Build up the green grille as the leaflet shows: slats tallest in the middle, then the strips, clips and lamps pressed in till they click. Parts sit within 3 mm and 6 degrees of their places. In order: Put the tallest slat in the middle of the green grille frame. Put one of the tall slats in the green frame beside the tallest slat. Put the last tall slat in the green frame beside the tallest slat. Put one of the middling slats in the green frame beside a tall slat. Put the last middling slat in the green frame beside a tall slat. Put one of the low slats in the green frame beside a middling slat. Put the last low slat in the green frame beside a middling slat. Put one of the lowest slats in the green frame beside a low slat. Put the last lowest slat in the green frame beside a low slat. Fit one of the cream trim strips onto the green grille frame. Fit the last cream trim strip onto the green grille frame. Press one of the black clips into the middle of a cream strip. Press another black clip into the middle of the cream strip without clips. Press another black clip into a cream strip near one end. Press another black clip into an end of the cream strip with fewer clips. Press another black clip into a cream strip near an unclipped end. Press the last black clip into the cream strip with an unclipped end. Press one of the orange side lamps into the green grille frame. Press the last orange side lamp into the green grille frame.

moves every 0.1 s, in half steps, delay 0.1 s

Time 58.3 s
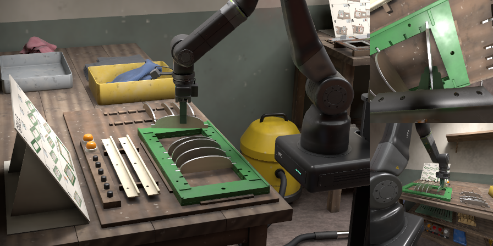C521 R498670692500600500497500600006e560543681

R521506446500470500500
R522508448500476500500
R518510458500486500500
R513512469
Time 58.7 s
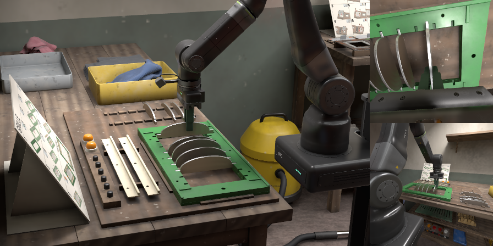C521 R502671680500600500473500596006e562542676

R510508482
R504502495
hold
hold
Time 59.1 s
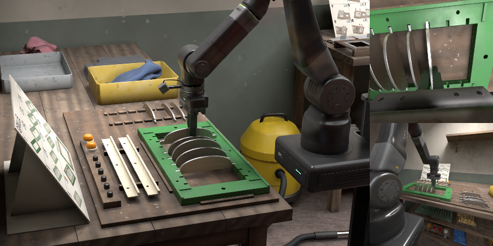C521 R504673676500600500471500596006e562542674

hold
hold
hold
R501498503
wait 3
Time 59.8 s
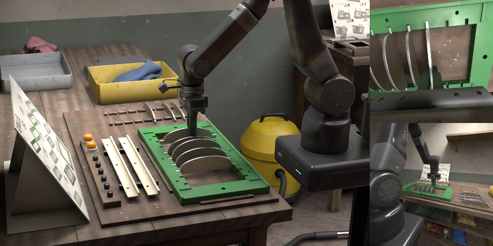C521 R504673676500600500471500596006e562543674

R502506501
R502514501
R503516499
R503514499
R502512501
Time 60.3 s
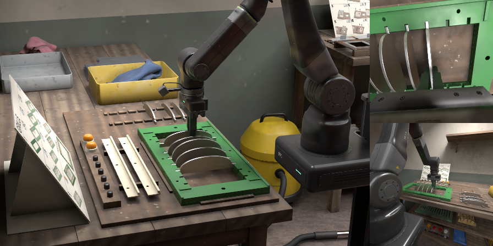C521 R504676676500600500471500596006e560544674

R502512501
hold
hold
hold
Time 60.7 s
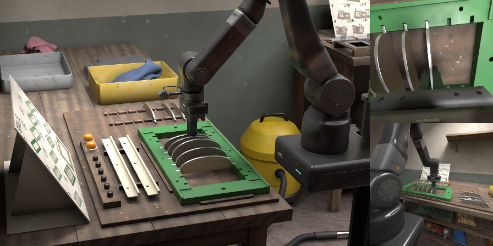C521 R504678676500600500471500596006e558545673

R502500501500498500510
R502500501500498500507
hold
hold
hold
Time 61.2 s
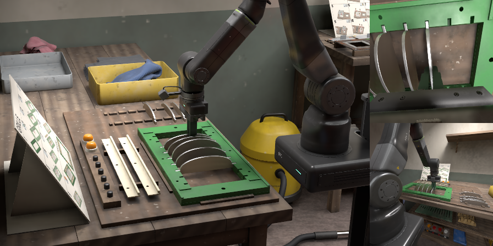C521 R504678676500600500470500596006e558545673

hold
R500492500
R500482500
R502470501499500502511
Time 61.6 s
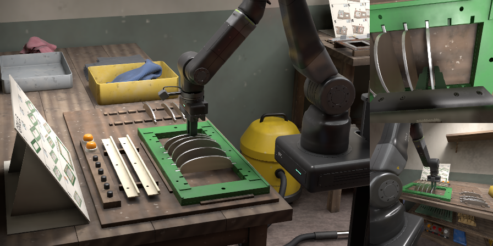C521 R504678676500600500470500595013e558544673

R504462500
R499462508500504500500
R489470526501510498500
R480480542500518500500
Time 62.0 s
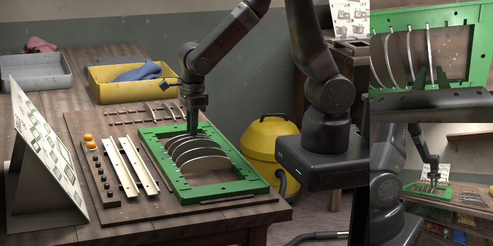C521 R504671677499600500471500596024e564542675

R474490550500528500500
R475496554500536500500
R475498554500538500500
R475500554500536500500
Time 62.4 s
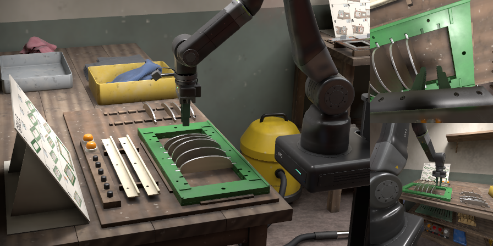C521 R498668688500600500491500600024e562542679

R474502556500536500500
R472500556502538501500
R475502554502536501500
R475502554500536500500
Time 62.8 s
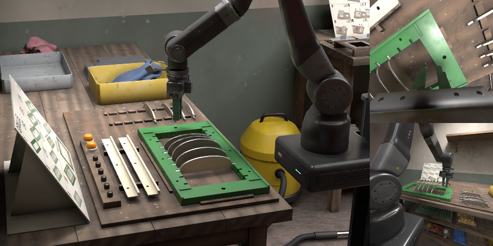C521 R492668700500600500520500598024e556545685

R475502554500536500500
R475502554502536501500
R473502554502536501500
R473502554500536500500
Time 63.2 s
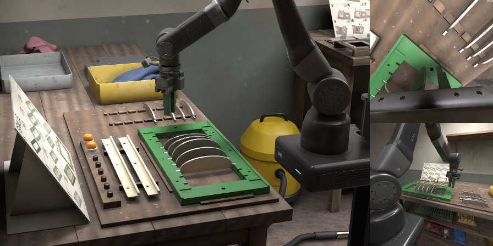C521 R486669712500600500547500588024e551548690

R475502554500538500500
R475502554502538501500
R476504553502536501500
R476504553500536500500
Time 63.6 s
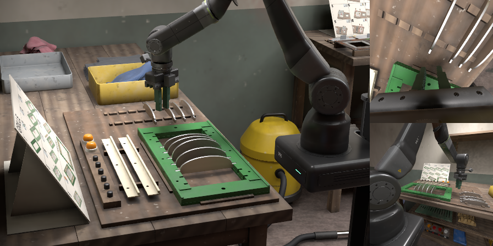C521 R480670723500600500568500574024e545552696

R475504554500536500500
R475504554502536501500
R475504554501536503500
R478506547499532502500
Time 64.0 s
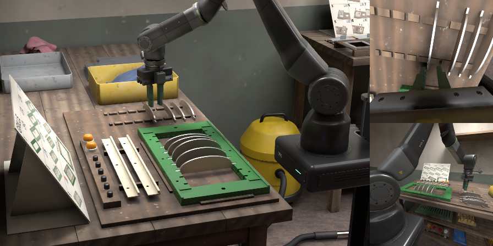C521 R473671737500600500587500549024e539557703

R484508537500526500500
R491508522502518501500
hold
hold
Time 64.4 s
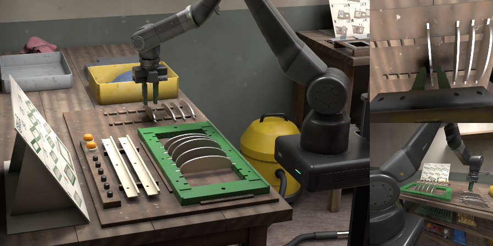C521 R469673746500600500595500530024e536562707

hold
hold
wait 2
R502498496
hold
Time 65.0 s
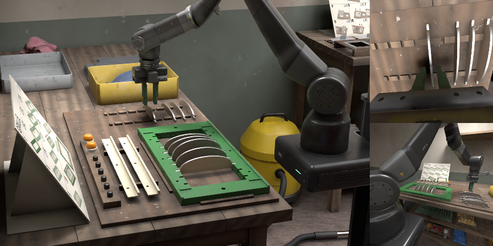C521 R469673746500600500596500530024e536562707

hold
hold
R503512499
R503528499
R501538498
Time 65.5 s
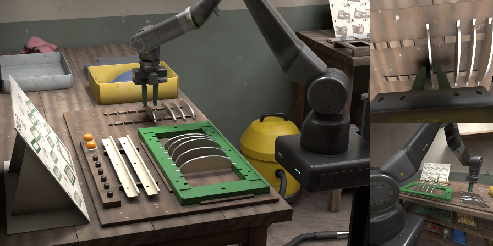C521 R469676745500600500595500530024e535562707

R503538499
R503526499
R503508499
R503500499
